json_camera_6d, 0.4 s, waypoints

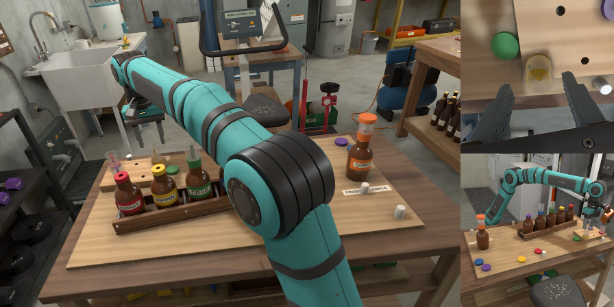R -239 -37 873, 9 83 56, -97 19 -13, 52. Camera 553, -8 -82 -56
{"arm": {"position": [-0.239, -0.037, 0.873], "rotation": [0.214, 0.531, -0.820, -0.973, 0.193, -0.129], "gripper": 0.052}}

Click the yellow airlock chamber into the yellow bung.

{"arm": {"position": [-0.236, 0.009, 0.905], "rotation": [0.214, 0.531, -0.820, -0.973, 0.192, -0.130], "gripper": 0.052}}
